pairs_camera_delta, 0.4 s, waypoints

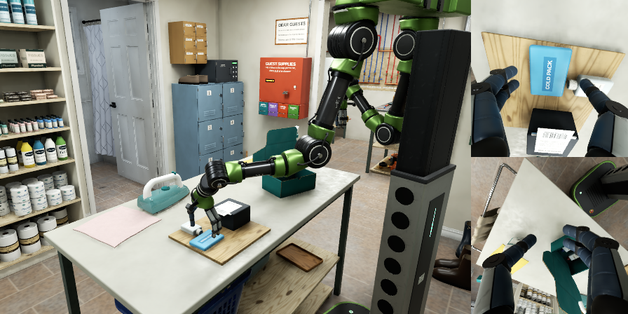R 567 -178 1755, 0 96 29, 5 29 -95, 40, tips 0 -29 146, 12 28 146, -12 28 146. L -116 259 1174, 1 95 31, -80 -18 57, 95, tips 0 57 145, 12 -56 147, -12 -55 147. Base. Camera 671, 0 -96 -29

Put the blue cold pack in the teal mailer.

R: position x=+0 y=+0 z=+0 grip=+1 thumb thumb_x=+0 thumb_y=+0 thumb_z=+0 index index_x=+0 index_y=+0 index_z=+0 middle middle_x=+0 middle_y=+0 middle_z=+0 | L: position x=+0 y=+45 z=+13 rotation rx=-1.1 ry=-0.2 rz=+0.8 grip=+1 thumb thumb_x=+0 thumb_y=+0 thumb_z=+0 index index_x=+0 index_y=+0 index_z=+0 middle middle_x=+0 middle_y=+0 middle_z=+0 | base forward=+0 left=+0 turn_left=+0.0
